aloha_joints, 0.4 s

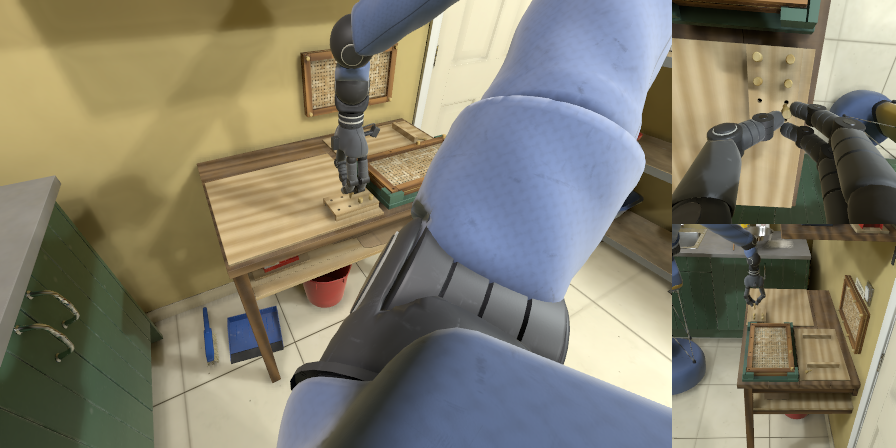R joints 15 131 -42 126 -49 19 -31, 372 -709 107, 1 -1 -100, -81 59 -1, 0, tips 0 -11 176, 15 16 179, -15 6 176. Torso joints 559. Base. Head -63 42. Camera 90 -82 582, 34 -66 -67, -89 -45 0
[0.254, 2.288, -0.730, 2.191, -0.856, 0.337, -0.547, 0.00, 0.000, -0.011, 0.176, 0.015, 0.016, 0.179, -0.015, 0.006, 0.176, 0.559, 0.000, 0.000, 0.000, -1.098, 0.729]

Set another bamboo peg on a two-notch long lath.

[0.240, 2.305, -0.764, 2.043, -0.869, 0.442, -0.681, 0.00, 0.000, -0.005, 0.174, 0.015, 0.008, 0.176, -0.015, 0.006, 0.176, 0.559, 0.000, 0.000, 0.000, -1.098, 0.729]
